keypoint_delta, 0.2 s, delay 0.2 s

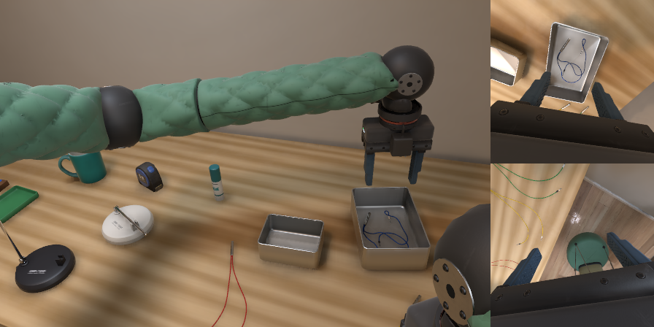R 136 409 153, 0 100 0, 27 0 -96, 110. L 227 480 611, 0 100 0, 100 0 -7, 70. Camera 626, -6 56 82, 99 11 0

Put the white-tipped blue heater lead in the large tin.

done
